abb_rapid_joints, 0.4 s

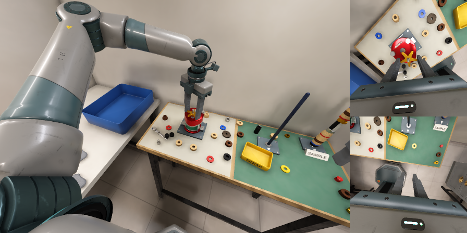R joints 120 52 -91 126 -61 98 71, 435 -246 1047, 0 0 -100, 8 -100 0, 29. L joints 116 34 -114 106 108 -76 39, 579 170 919, 0 0 -100, -44 -90 0, 59. Torso joints 587. Base. Camera 130 36 1319, 66 33 -67, 44 -90 0
T_ROB_R: MoveAbsJ [120.4,52.5,-90.9,125.8,-61.4,97.6,70.8], vmax, fine, tool0;
T_ROB_R: g_MoveTo 28.7;
T_ROB_L: MoveAbsJ [115.7,34.4,-114.1,106.4,108.0,-76.2,39.2], vmax, fine, tool0;
T_ROB_L: g_MoveTo 59.3;
Set_torso [587.3];
Set_base [0.0,0.0,0.0];

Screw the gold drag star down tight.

T_ROB_L: MoveAbsJ [111.7,35.7,-108.6,105.7,105.3,-80.3,-18.4], vmax, fine, tool0;
T_ROB_L: g_MoveTo 49.3;
